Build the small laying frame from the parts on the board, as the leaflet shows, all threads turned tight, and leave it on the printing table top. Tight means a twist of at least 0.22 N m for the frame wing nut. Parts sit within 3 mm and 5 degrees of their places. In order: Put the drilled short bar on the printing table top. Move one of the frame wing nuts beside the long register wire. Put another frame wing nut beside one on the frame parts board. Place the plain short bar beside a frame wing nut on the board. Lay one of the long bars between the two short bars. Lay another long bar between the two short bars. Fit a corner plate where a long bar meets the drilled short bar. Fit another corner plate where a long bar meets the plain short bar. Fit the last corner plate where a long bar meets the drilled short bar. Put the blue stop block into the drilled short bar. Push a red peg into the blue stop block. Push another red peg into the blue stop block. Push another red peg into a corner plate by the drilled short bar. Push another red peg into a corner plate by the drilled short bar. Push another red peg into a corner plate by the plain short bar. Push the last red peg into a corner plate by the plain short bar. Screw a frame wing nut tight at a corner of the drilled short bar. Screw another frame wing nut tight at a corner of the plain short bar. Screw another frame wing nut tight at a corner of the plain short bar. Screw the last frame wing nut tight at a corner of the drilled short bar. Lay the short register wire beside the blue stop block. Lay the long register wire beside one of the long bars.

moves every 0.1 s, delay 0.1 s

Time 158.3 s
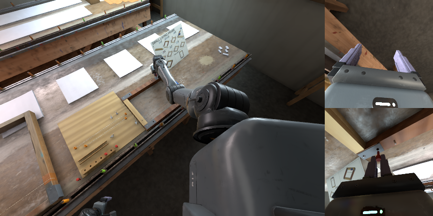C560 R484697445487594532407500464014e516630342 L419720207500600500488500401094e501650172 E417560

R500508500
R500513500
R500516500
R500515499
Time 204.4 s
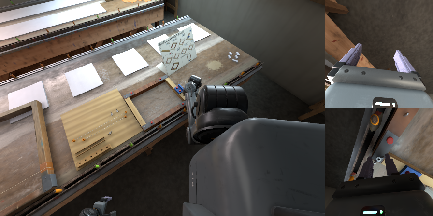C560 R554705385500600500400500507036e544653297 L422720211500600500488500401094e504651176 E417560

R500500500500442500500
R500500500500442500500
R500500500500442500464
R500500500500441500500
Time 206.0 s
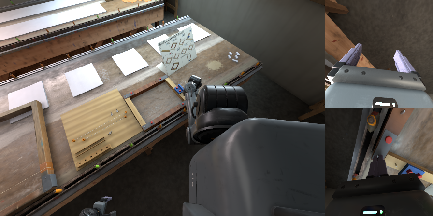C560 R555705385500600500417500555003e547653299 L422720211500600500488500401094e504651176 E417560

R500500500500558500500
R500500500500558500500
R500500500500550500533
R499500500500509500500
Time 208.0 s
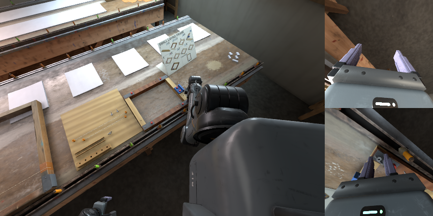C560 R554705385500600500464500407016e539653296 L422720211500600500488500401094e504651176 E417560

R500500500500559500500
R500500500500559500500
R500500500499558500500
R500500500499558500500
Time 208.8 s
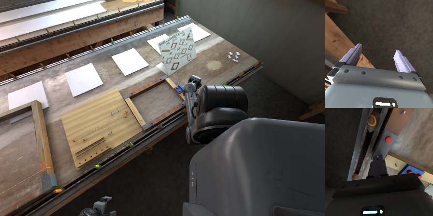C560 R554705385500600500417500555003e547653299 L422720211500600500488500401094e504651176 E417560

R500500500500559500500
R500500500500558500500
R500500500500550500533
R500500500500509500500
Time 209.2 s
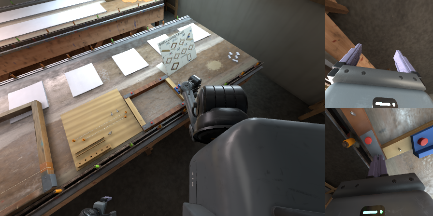C560 R554705385500600500490500599003e551652303 L422720211500600500488500401094e504651176 E417560

R500500500500465500500
R500500500500445500500
R500500500500441501500
R500500500500441500500
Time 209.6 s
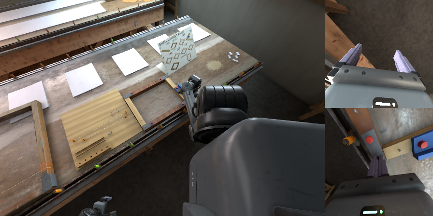C560 R554705385500600500444500583020e548653300 L422720211500600500488500401094e504651176 E417560

R500500500500441500500
R500500500500441500500
R500500500500442500500
R500500500500442500500
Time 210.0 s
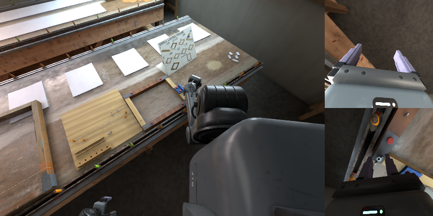C560 R554705385500600500400500507036e544653297 L422720211500600500488500401094e504651176 E417560

R500500500500441500500
R499500500500441501500
R500500500500442501464
R500500500500442500500
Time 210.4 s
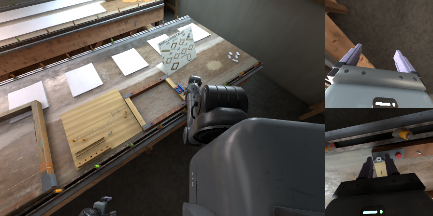C560 R554705385500600499433499426036e540653296 L422720211500600500488500401094e504651176 E417560

R500500500501446500500
R500500500500466500500
hold
R500500500500499500500
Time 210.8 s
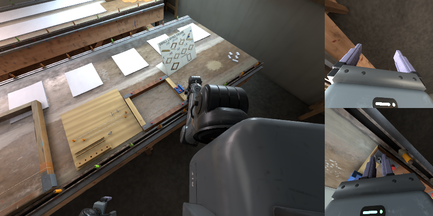C560 R554705385500600499490499401006e538653297 L422720211500600500488500401094e504651176 E417560

hold
hold
hold
R500500500500525500500
R500500500500550500500
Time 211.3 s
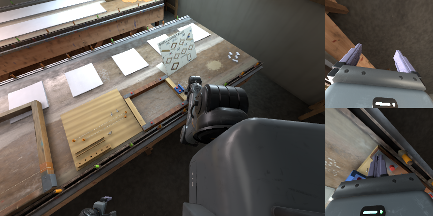C560 R554705385500600500485500401003e538653296 L422720211500600500488500401094e504651176 E417560

R500500500500558500500
R500500500500558500500
R500500500500558500500
R500500500500558500500
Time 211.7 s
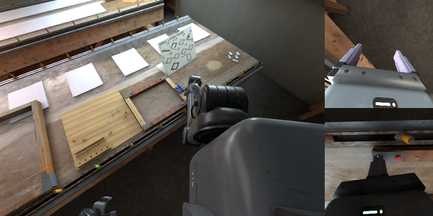C560 R554705385500600500414500449003e542653296 L422720211500600500488500401094e504651176 E417560

R500500500500559500500
R500500500500559500500e512499507
R500500500500558500500
R500500500500559500500
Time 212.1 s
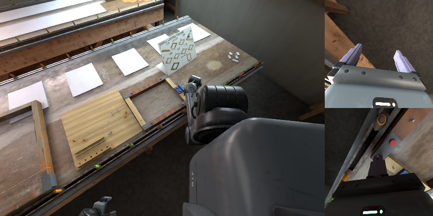C560 R554705385500600500406500535003e546653298 L422720211500600500488500401094e504651176 E417560

R500500500500559500500
R500500500500558500500
R500500500500558500500
R500500500500550500533
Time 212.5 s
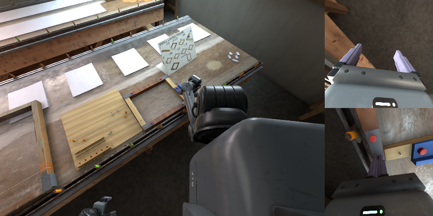C560 R555705385500600500480500598003e550652302 L422720211500600500488500401094e504651176 E417560

R500500500500509500500
R500500500500465500500
R499500500500445500500
R499500500500441500500
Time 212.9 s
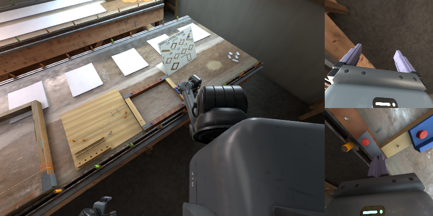C560 R554705385500600500463500593017e549652301 L422720211500600500488500401094e504651176 E417560

R500500500500441500500
R501500500500441500500
R500500500500442500500
R500500500500442500500
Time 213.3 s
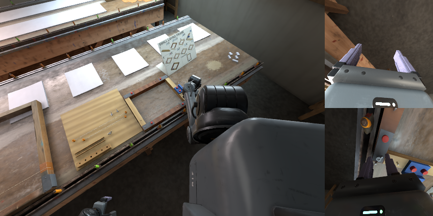C560 R555705385500600500404500529036e545653297 L422720211500600500488500401094e504651176 E417560

R500500500500441500500
R500500500500441500500
R500500500500442501500
R500500500500442501464
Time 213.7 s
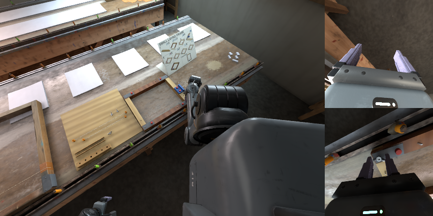C560 R554705385500600500418500443036e541653296 L422720211500600500488500401094e504651176 E417560

R500500500500442500500
R500500500501450500500
R500500500500491500500
R499501500500535500500
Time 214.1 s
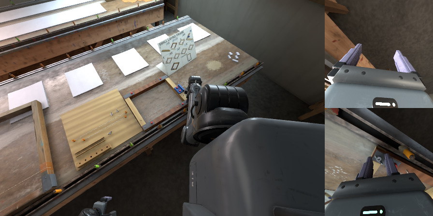C560 R555705385500600500478500402035e538653296 L422720211500600500488500401094e504651176 E417560

R500500500500555500500
R501500500500559500500
R501500500500559500500
R500500500500558500500
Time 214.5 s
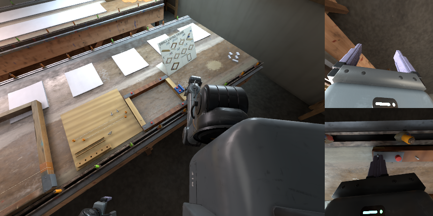C560 R554705385500600500414500449003e542653296 L422720211500600500488500401094e504651176 E417560

R500500500499559500500
R500500500500559500500
R500500500500558500500
R500500500499558500500e512498511
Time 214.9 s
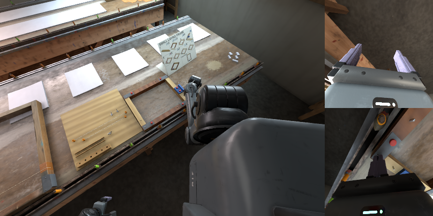C560 R555705385500600500411500546003e545653298 L422720211500600500488500401094e504651176 E417560

R499500500499558500500
R499500500500559500500
R499500500500559500500
R499500500500550500533
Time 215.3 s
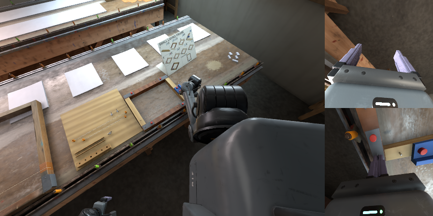C560 R555705385500600500470500595003e550652302 L422720211500600500488500401094e504651176 E417560

R499500500500508500500
R499500500500464500500
R499500500500445501500
R499500500500441501500
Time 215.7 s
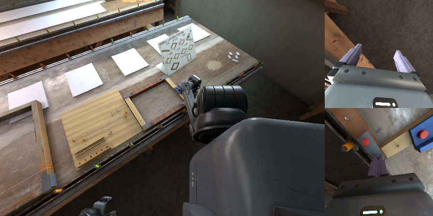C560 R554705385500600500463500593008e548652301 L422720211500600500488500401094e504651176 E417560

R500500500500441500500
R500500500500442500500
R501500500500442500500
R500500500501441500500
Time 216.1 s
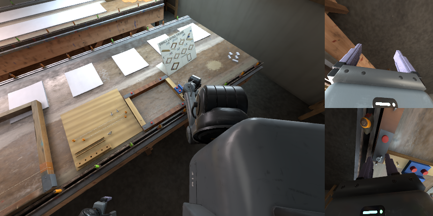C560 R554705385500600499404500529036e545653297 L422720211500600500488500401094e504651176 E417560

R500500500501441500500
R500500500500442500500
R500500500500442500500
R500500500500442500464
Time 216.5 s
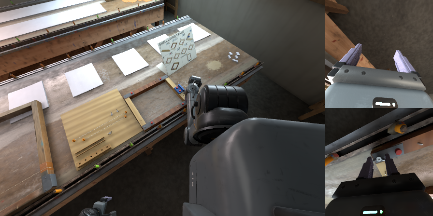C560 R554705385500600500418500443036e541653296 L422720211500600500488500401094e504651176 E417560

R500500500500442500500
R500500500500449500500
R500500500500487500500
R500500500500528500500
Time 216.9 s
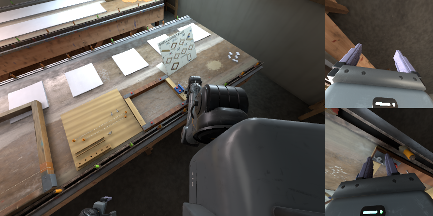C560 R555705385500600500479500402023e538653296 L422720211500600500488500401094e504651176 E417560

R500500500500547500500
R500500500500551500500
R500500500500550500500
R500500500500550500500
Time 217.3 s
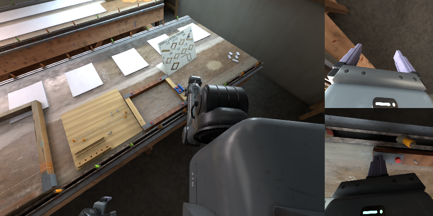C560 R554705385500600500422500438003e541653296 L422720211500600500488500401094e504651176 E417560

R500500500500549500500
R500500500500549500500
R500500500500549500500e510499506
R500500500500546500500
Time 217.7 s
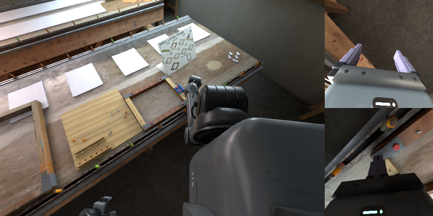C560 R554705385500600500400500509003e545653297 L422720211500600500488500401094e504651176 E417560

R500500500500528500500
R500500500500510500500
hold
hold
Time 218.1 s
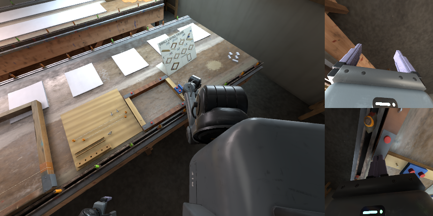C560 R554705385500600500410500543003e546653298 L422720211500600500488500401094e504651176 E417560

R502500500
R503500500
hold
hold
R503500500
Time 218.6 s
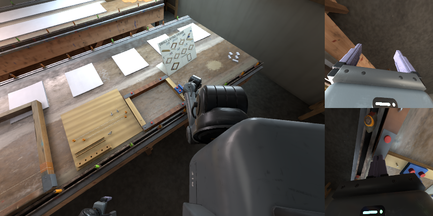C560 R555705385500600500409500542003e546653298 L422720211500600500488500401094e504651176 E417560

hold
hold
hold
R502500500500519500506
R502500500500538499500
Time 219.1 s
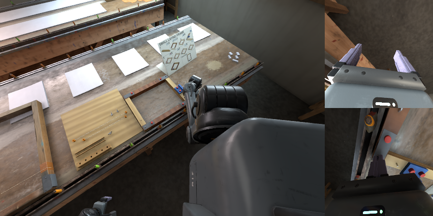C560 R555705385499600500411499546003e546653299 L422720211500600500488500401094e504651176 E417560

R502500500500544499500
R502500500500545500500
R502500500500545500500
R502500500500545500500
